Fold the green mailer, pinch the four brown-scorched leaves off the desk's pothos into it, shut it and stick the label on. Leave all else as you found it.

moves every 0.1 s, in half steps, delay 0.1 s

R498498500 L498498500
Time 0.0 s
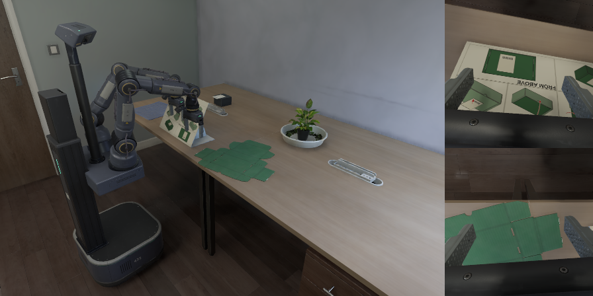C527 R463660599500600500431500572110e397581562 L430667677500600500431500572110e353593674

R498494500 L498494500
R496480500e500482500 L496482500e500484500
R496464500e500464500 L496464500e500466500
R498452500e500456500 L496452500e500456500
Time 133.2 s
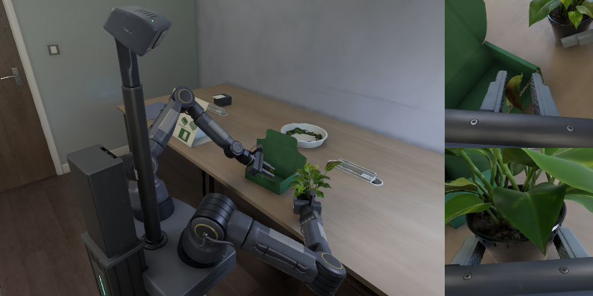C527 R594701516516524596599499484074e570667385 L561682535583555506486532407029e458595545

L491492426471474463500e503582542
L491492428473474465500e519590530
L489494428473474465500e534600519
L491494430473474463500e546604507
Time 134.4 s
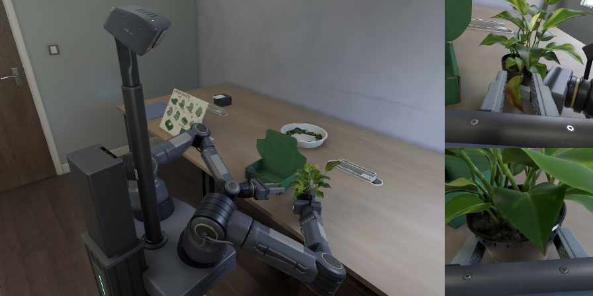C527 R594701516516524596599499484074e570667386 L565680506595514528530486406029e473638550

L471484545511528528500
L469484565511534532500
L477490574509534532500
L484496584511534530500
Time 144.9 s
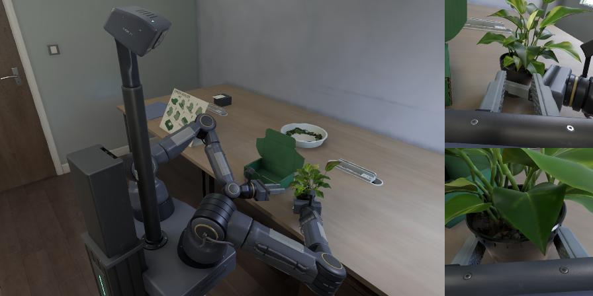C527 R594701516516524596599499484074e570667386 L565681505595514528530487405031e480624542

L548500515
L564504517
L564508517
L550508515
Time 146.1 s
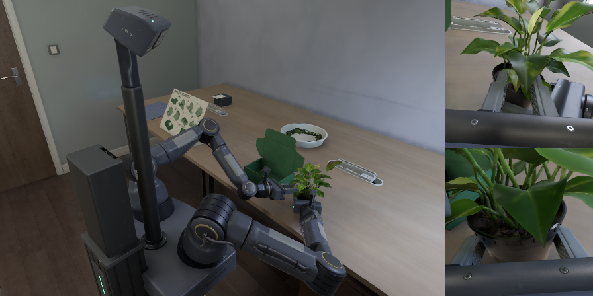C527 R595701516516524596599501483074e571667386 L582683509595514527529486405026e484628539

L504496502500500500497
L502496502500500498497
hold
L502496504502500498497
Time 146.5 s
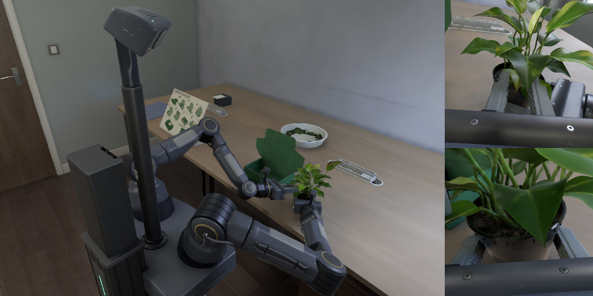C527 R595701516516524596599501484074e571666386 L582683509595514527529486405023e484627539

hold
L504498504500498500497
hold
hold
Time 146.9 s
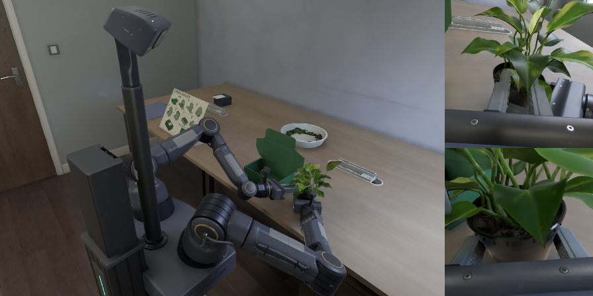C527 R595701516516524596599501483074e571666386 L582683509595514527529486405019e484627539

L502496502
hold
hold
L502496502502502498497
L502496502502502498497
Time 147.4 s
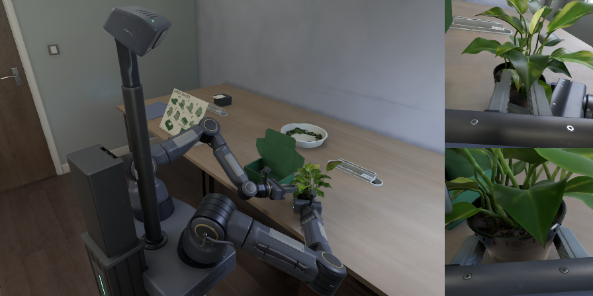C527 R595701516516524596599501483074e571666386 L582683510595514528530486406018e484627539

L502496502500500498497
L502496502500500498497
L502496502500500498497
L502496502500500500497
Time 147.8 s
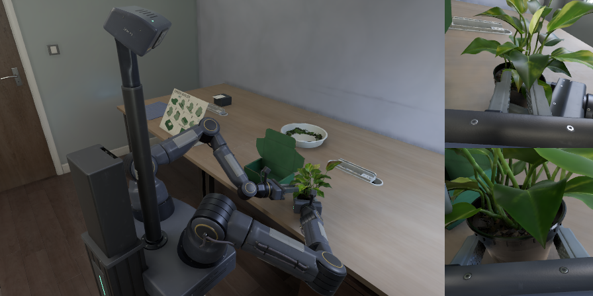C527 R595701516516524596599501484074e571666386 L582683510595514527529486405017e484627539

L502496502500500500497
L502496502500500498497
L502496502500500498497
L498492500
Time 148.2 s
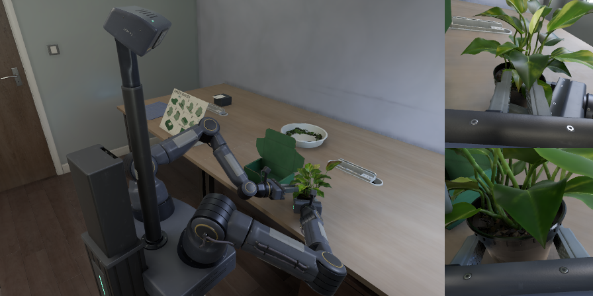C527 R595701516516524596599501484074e571666386 L582683510595514527529486405017e484627539

L492484498
L484474496
L480466494
L482470492
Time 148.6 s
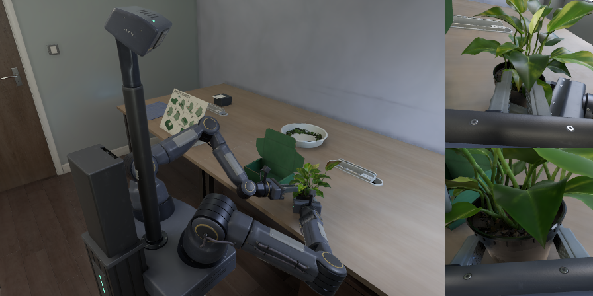C527 R593701517515523596599501485074e571666386 L581683510595516527530487405017e483625539

hold
L496500500
hold
hold
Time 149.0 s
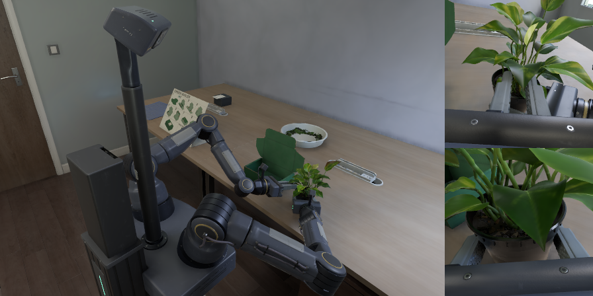C527 R593701516515524596599500485074e571667386 L579679509595514527529486405016e482623540

L478506496
L458512493
L436508503498502504500
L424498521498504512500
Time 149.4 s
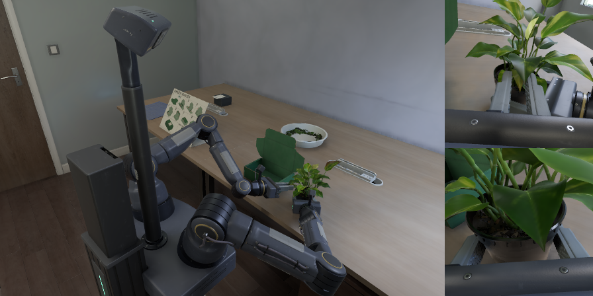C527 R593701516515524596599500485073e571667386 L575680508595514527529486405016e481624541

R502506500498500500506 L445492557496506522500e431436537
L474496590495508530500e417422534
L488498608493510534500e414418524
R502506502 L490500610491512534500e426424509
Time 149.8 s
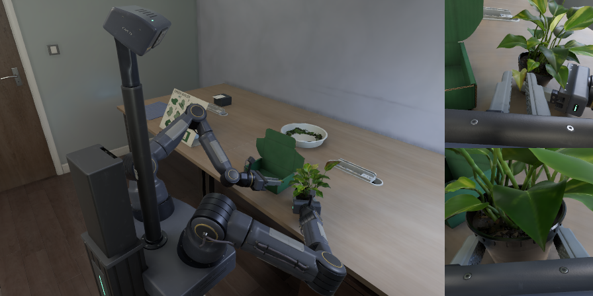C527 R593701516514523596599500485073e571666386 L564680519593529523527488404016e468613549

R498506502498492500500 L490502606491512536500e446432495
R496506504498482500500 L488510606493512538500e468440481
R492506504498478502500 L488516602491512538500
R488506506498476502500 L488524602491512538500
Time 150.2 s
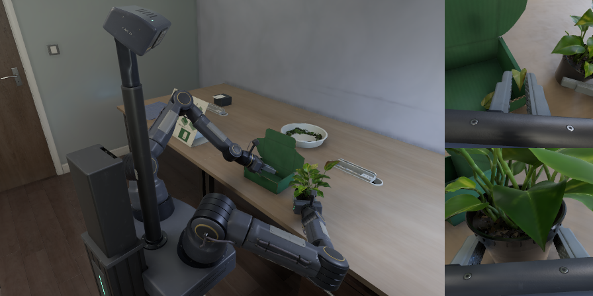C527 R593701516509523597600500491073e573661387 L562681542584553512522489403016e455598548

R486504506498476502500 L492546582493510534500
R484504506498476502500 L497572558495506528500
R484504504498474502500 L499576534498504520500
R484504502498474502500 L500564516500502510524
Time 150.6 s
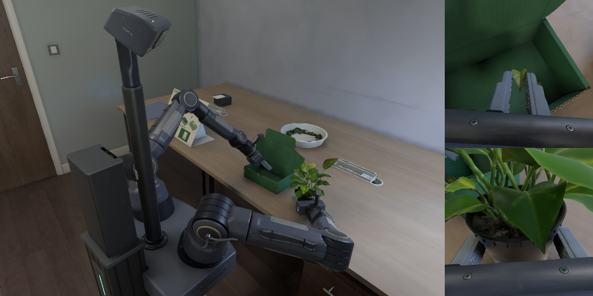C527 R592701517493524597600499508073e577650393 L561691561568573504518488402016e463597543

R484504502498474502500 L498534506500500504500
R484504502496474502500 L498510502
R484504504496474500500
R484504502498474500500 L498492498
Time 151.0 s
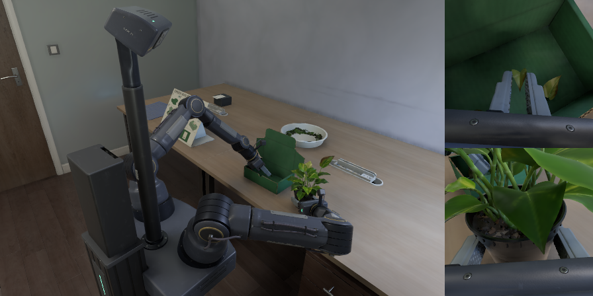C527 R590701517477524594597500524073e578645401 L561700563564576503517489402016e467603544

R484504502498476502500 L494456494500500494500
R484504500498478502500 L492416486498500488500
R484504500498484500500 L507404472488502482500
R490504502 L529412457476504478500
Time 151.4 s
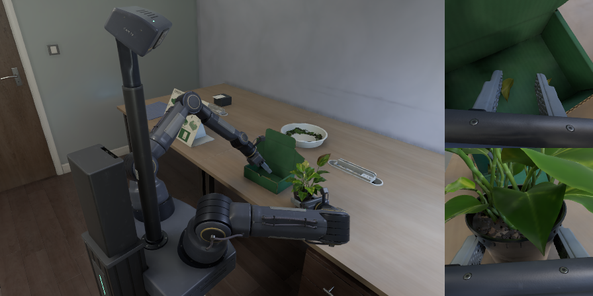C527 R589701516460524588591500542073e579644408 L560691562568573503517488402040e463597543

L545426447466506475500
L553434441462508473500e481546540
L555440439460508473500
L555440441460508473500
